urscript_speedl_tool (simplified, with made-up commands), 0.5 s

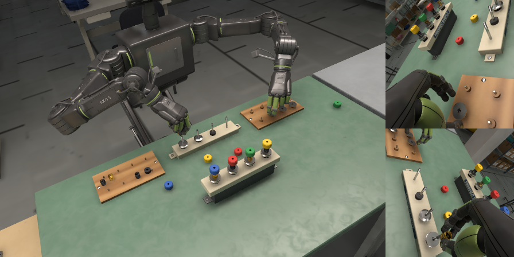R -110 640 705, 0 100 0, 95 0 -31, 6, tips 15 36 124, 24 58 125, 6 56 125, -10 43 56, -22 42 51. L 233 692 849, -1 100 -2, 30 2 95, 40, tips 15 -19 124, 24 -74 126, 6 -75 126, -10 -40 66, -21 -39 59. Base. Camera 743, -7 67 74, 100 10 0

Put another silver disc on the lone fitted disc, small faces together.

right: speedl(in_tool([0.002, 0.007, 0.048, 0.00, 0.00, 0.00]), a=5)
right: rq_move(255)
right: set_thumb([0.000, 0.000, 0.000])
right: set_index([0.000, 0.000, 0.000])
right: set_middle([0.000, 0.000, 0.000])
right: set_ring([0.000, 0.000, 0.000])
right: set_little([0.000, 0.000, 0.000])
left: speedl(in_tool([0.001, 0.001, 0.037, 0.00, 0.00, 0.00]), a=5)
left: rq_move(148)
left: set_thumb([0.000, 0.000, 0.000])
left: set_index([0.000, 0.000, 0.000])
left: set_middle([0.000, 0.000, 0.000])
left: set_ring([0.000, 0.000, 0.000])
left: set_little([0.000, 0.000, 0.000])
set_base([0.000, 0.000, 0.000])
